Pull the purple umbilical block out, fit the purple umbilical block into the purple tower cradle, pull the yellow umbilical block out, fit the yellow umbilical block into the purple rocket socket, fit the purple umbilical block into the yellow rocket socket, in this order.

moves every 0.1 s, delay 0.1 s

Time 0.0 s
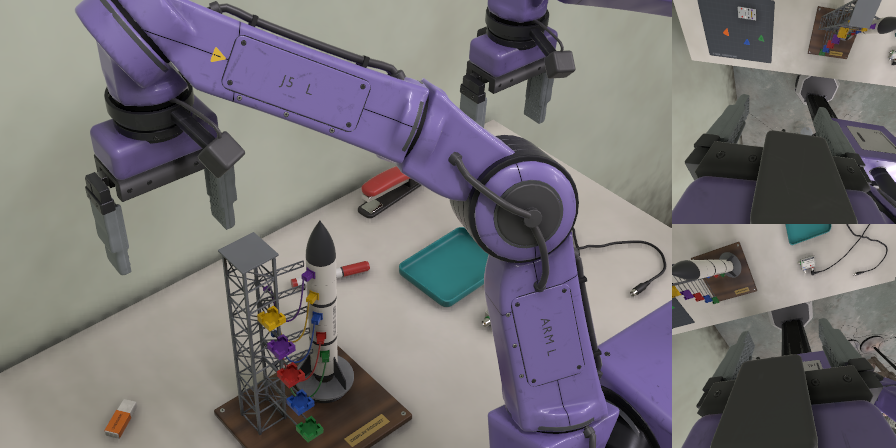C540 R551670492500600500582500557094e632636492 L463644413500600500582500557094e537628408

hold
B500500505
B500500518
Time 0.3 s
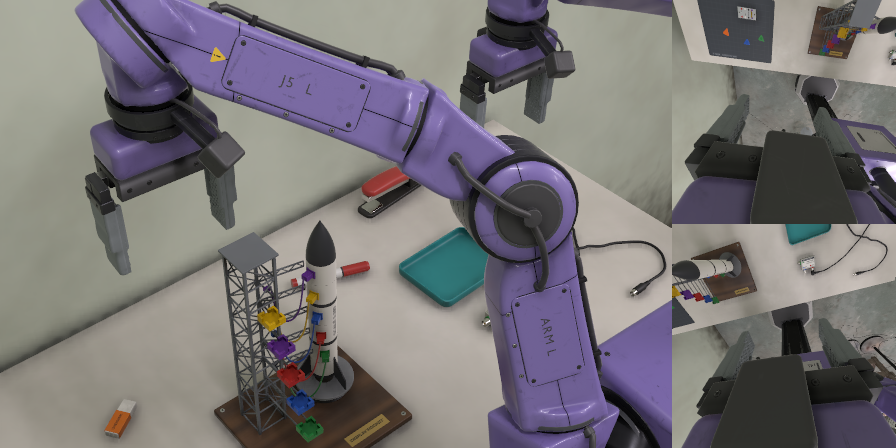C540 R551670492500600500582500557094e632636492 L463644413500600500582500557094e537628408

L500500499 B500500536
L499500497 B500500551
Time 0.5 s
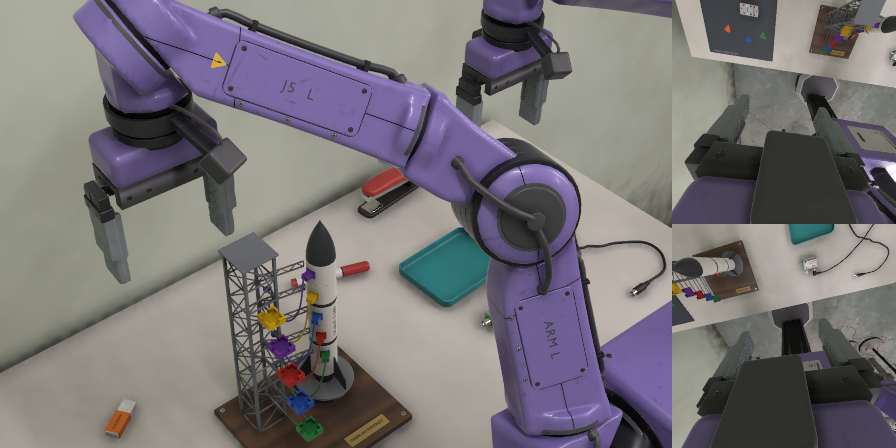C540 R548670490500600500580500560094e631636492 L463644409500600500580500560094e537628407

R498500497 B500500562
B500500567
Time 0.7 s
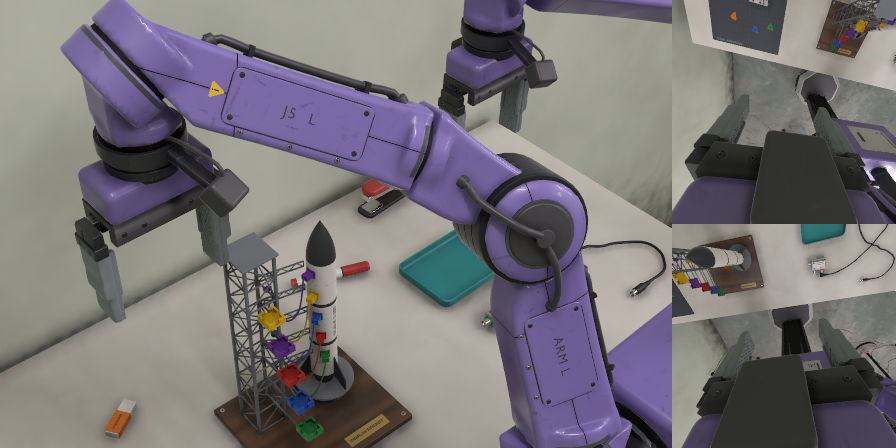C540 R539671482500600500573500568094e620636494 L463644392500600500573500568094e538628398

B500500567
R501499500 B500500561
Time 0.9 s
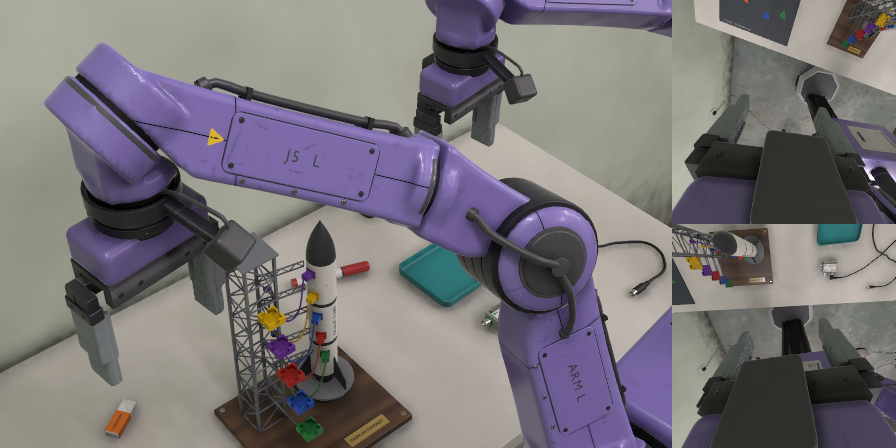C540 R531671474500600500566500575094e611636494 L465644376500600500566500575094e539628390

B500500550
B500500535
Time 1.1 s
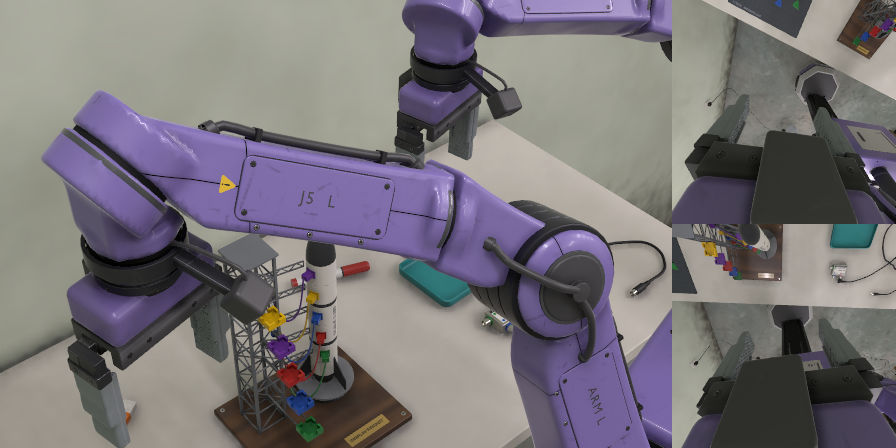C540 R526670467500600500560500580094e604636493 L468644365500600500560500580094e540628384

B500500517
R501500502
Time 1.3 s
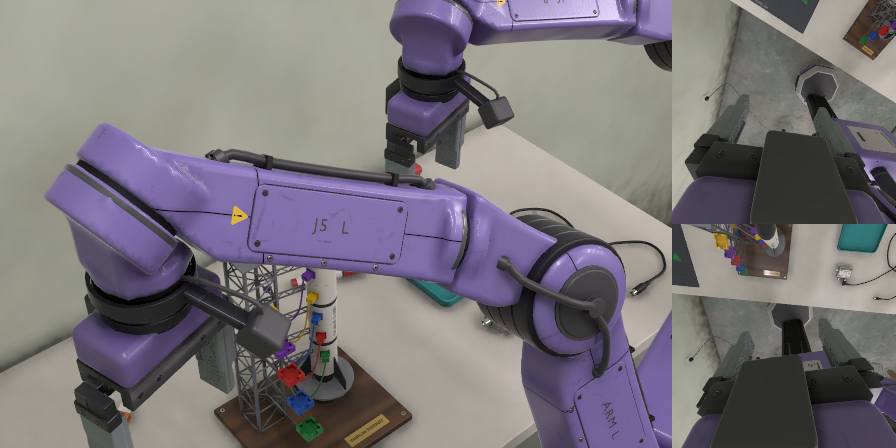C540 R524670464500600500557500582094e601636493 L469644360500600500557500582094e541628382

R501500503 L500499503
hold
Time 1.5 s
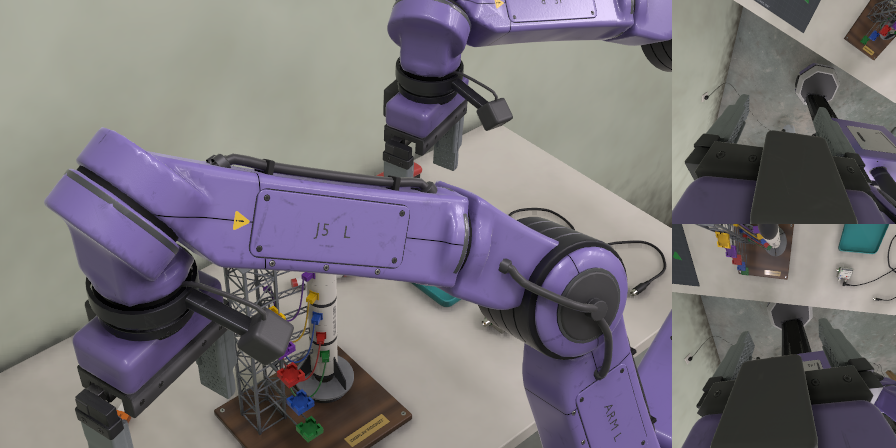C540 R525670465500600500557500582094e601636493 L469644360500600500557500582094e541628382

L500500501
hold
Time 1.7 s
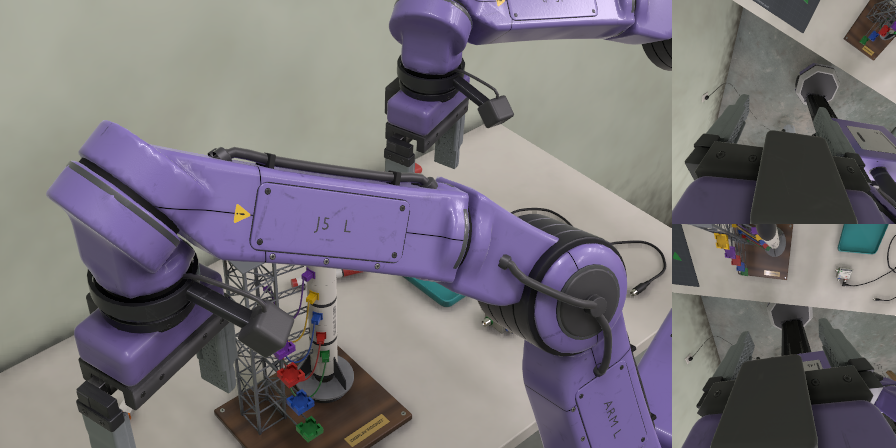C540 R525670465500600500557500582094e601636493 L469644361500600500557500582094e541628382

hold
hold
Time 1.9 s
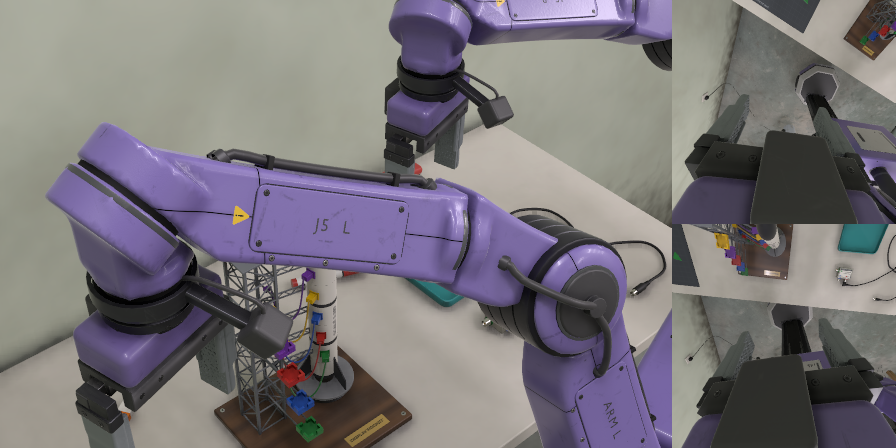C540 R525670465500600500557500582094e601636493 L469644361500600500557500582094e541628382

hold
hold
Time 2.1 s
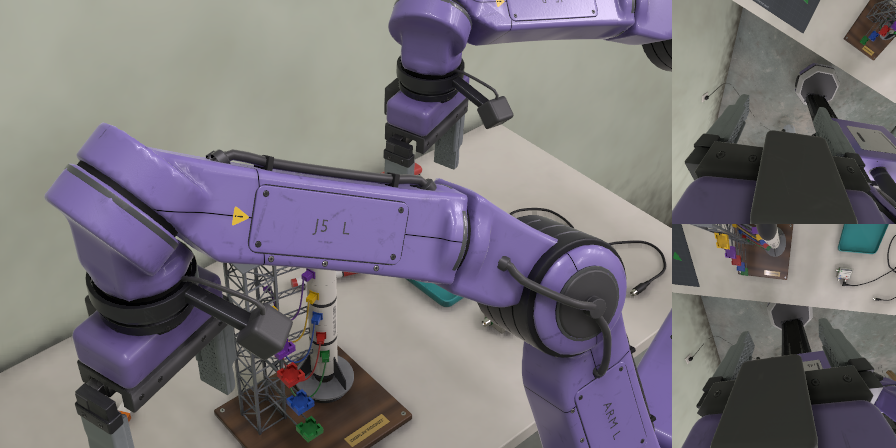C540 R525670465500600500557500582094e601636493 L469644361500600500557500582094e541628382

Re495506507
Re491511513
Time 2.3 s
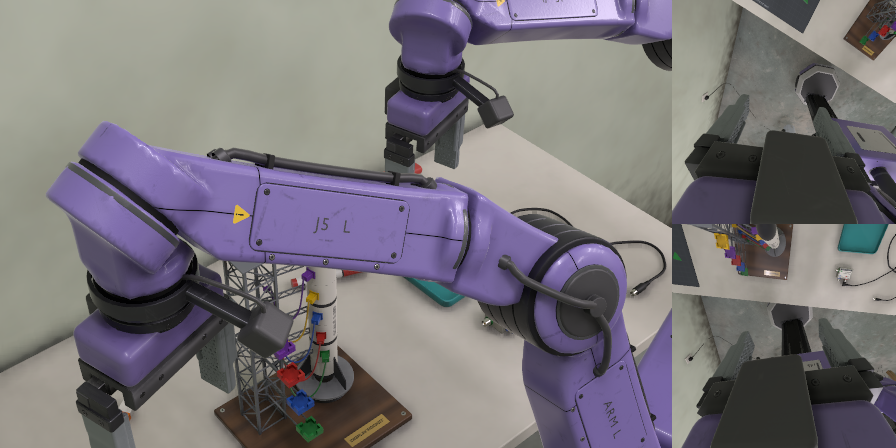C540 R525670465500600500557500582094e601636494 L469644361500600500557500582094e541628382

Re489515516
R500501501500500500460e491513514
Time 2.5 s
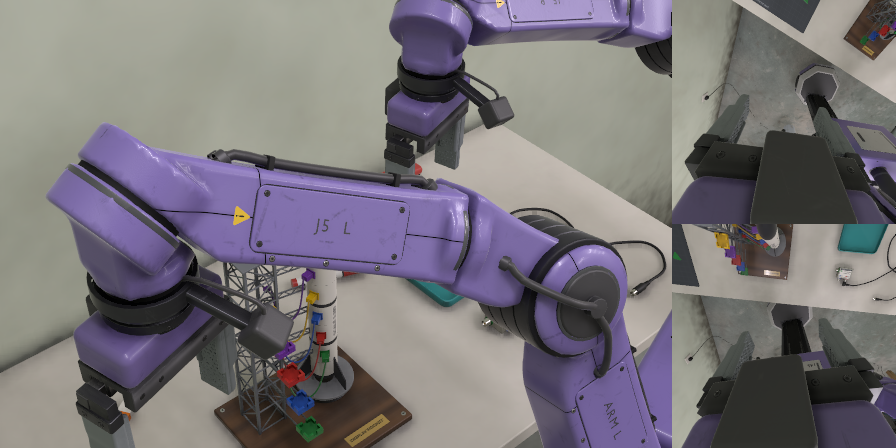C540 R525670465500600500557500582094e599639497 L469644361500600500557500582094e541628382

R500502501500501502460e494509510
R498503500500503504460
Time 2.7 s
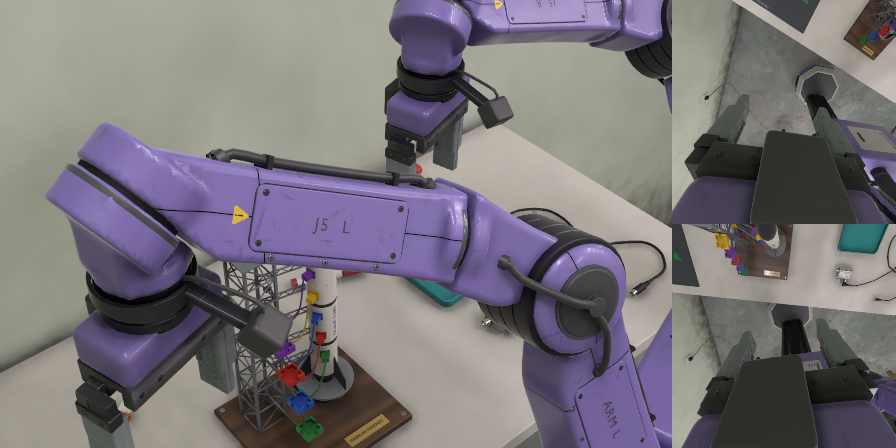C540 R525671465499600500558500582057e598641499 L469644361500600500557500582094e541628382

R497507500499507508464
R495511500499510512500
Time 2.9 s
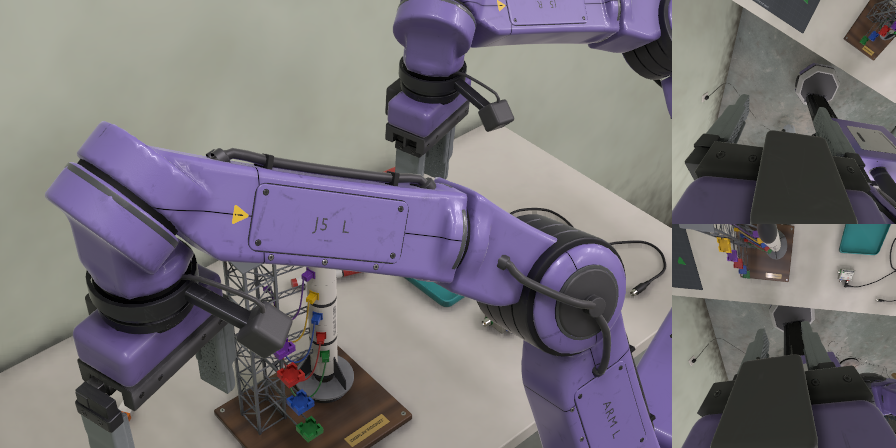C540 R524672465495600500560503580022e598642501 L469644361500600500557500582094e541628382

R493514500498512516500
R492516500498513518500
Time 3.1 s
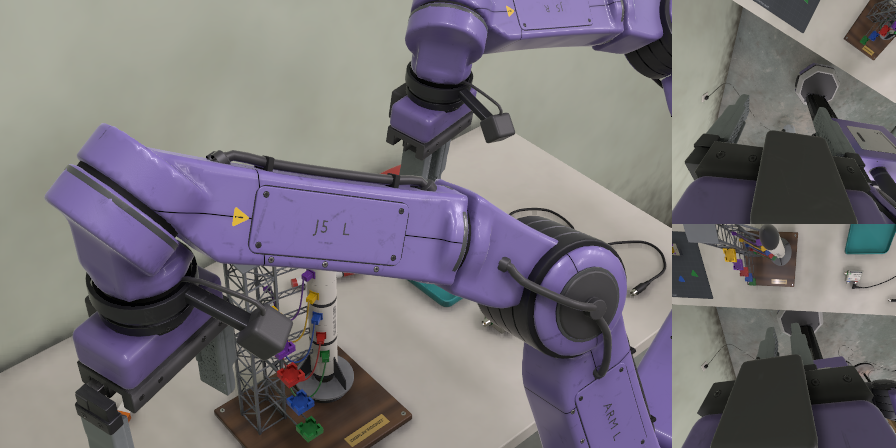C540 R523674465485599500566510575021e600645506 L469644361500600500557500582094e541628382

R492517500498514518500
R491518499499514518500
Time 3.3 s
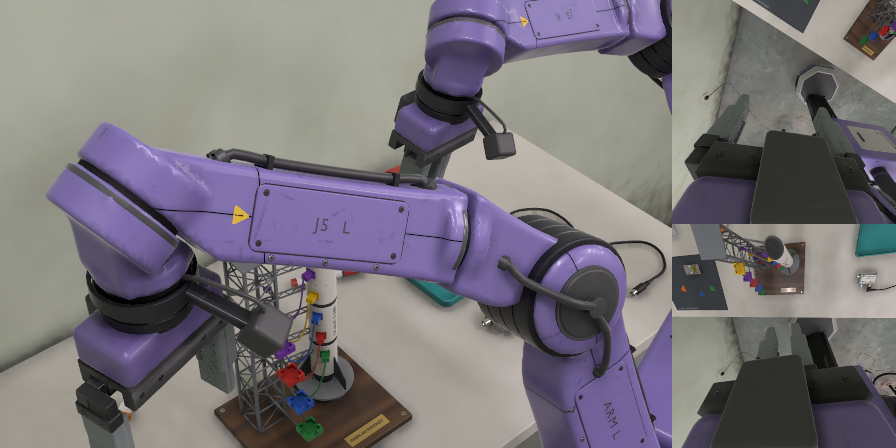C540 R521678465474596501570519568021e602647511 L469644361500600500557500582094e541628382

R491519498499514518500
R491520498498514518500
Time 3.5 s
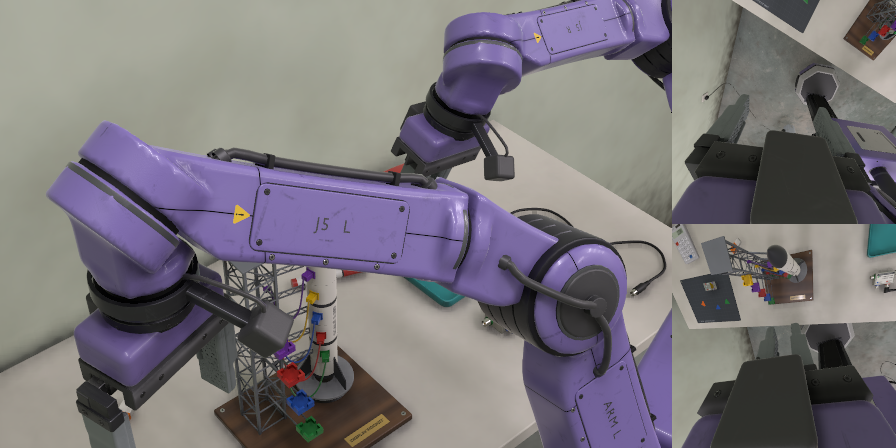C540 R519681465463593503574527562021e604650514 L469644361500600500557500582094e541628382

R491521499498514518500
R490521499498514518500
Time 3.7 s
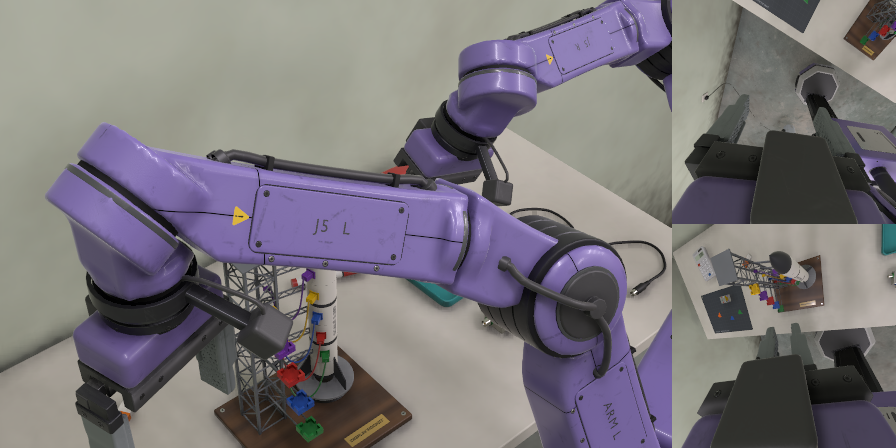C540 R518685465453588506575537555021e605652517 L469644361500600500557500582094e541628382

R490521499498513518500
R490520499499513518500
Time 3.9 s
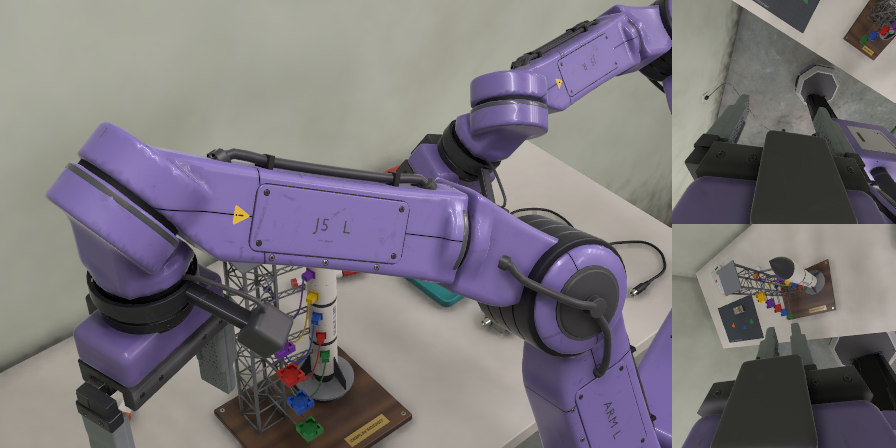C540 R516689465443582510575546547021e605654518 L469644361500600500557500582094e541628382

R490521499499514518500
R489521499499514518500
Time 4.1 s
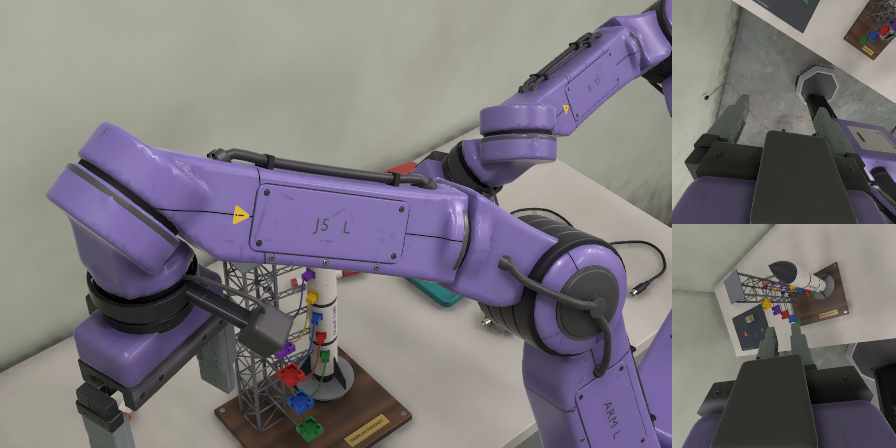C540 R514692465437577513574553543021e605654519 L469644361500600500557500582094e541628382

R489521500498514518500
R489520501498514518500
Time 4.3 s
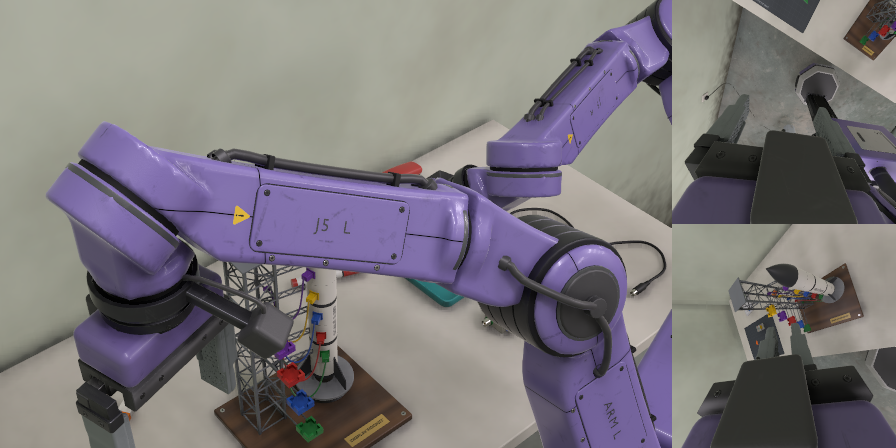C540 R511697465429567520570564534021e603655519 L469644361500600500557500582094e541628382

R489520501498514518500e483504492
R488520501499514518500
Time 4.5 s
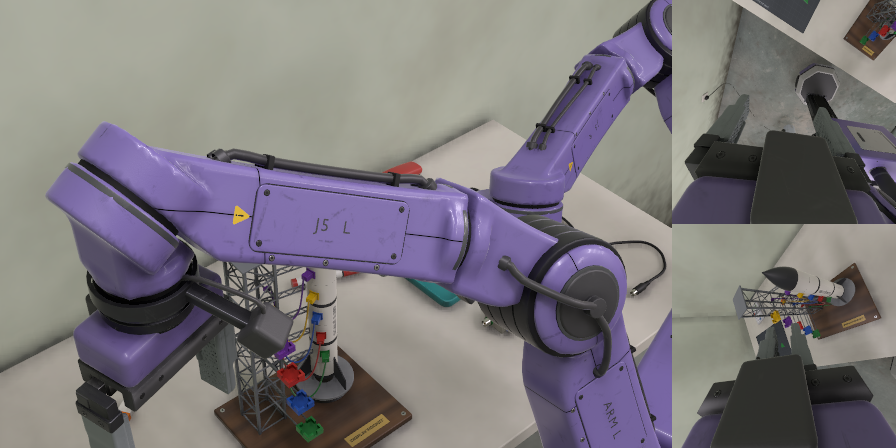C540 R509701465424559526564572527021e601656517 L469644361500600500557500582094e541628382

R488519501499514518500
R488518502499514518500
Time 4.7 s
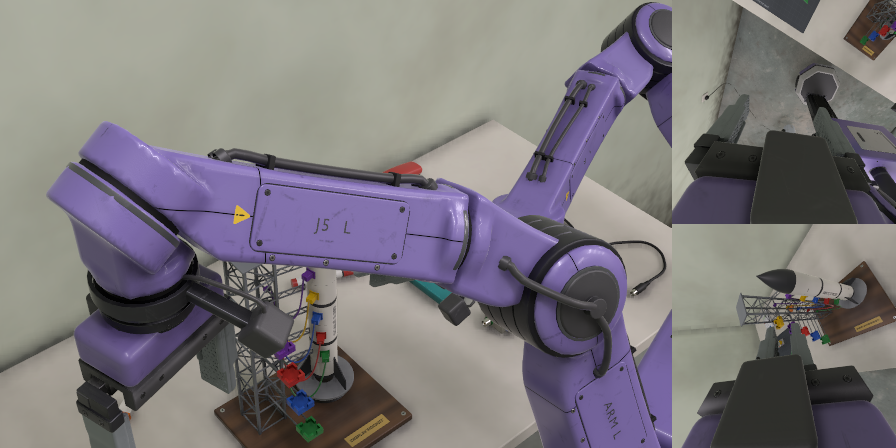C540 R508704465421552531560577522021e598656516 L469644361500600500557500582094e541628382

R488517502499514518500
R488516504499514518500
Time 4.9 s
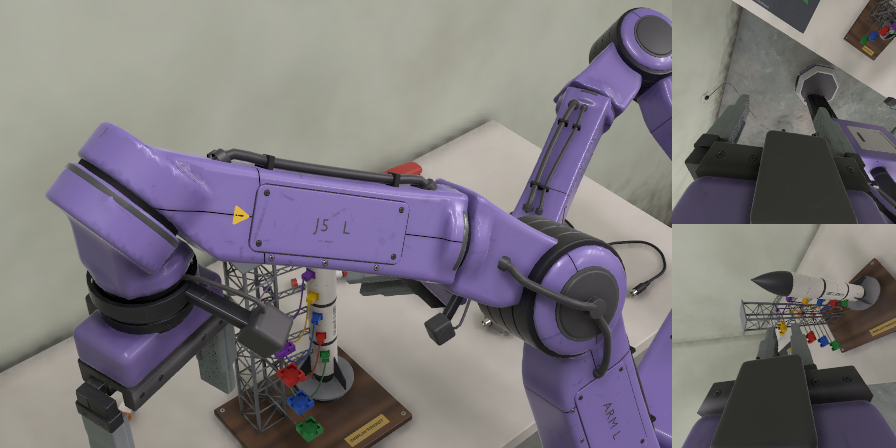C540 R505707465418543538552584516021e594656513 L469644361500600500557500582094e541628382

R488516505499514518500
R487515506499514518500
